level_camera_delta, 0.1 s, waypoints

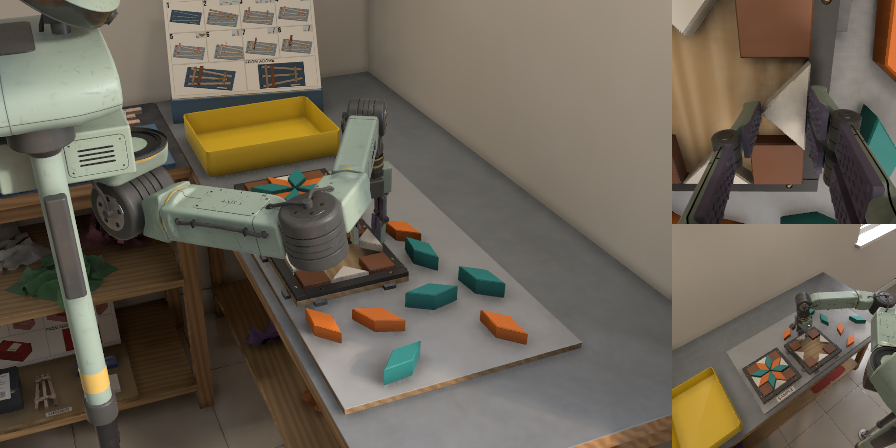R 49 817 1411, 0 100 0, 93 0 36, 37. Base. Camera 886, -1 49 87, 100 1 0

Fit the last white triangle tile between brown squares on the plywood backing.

R501512500500500500492 B499500500
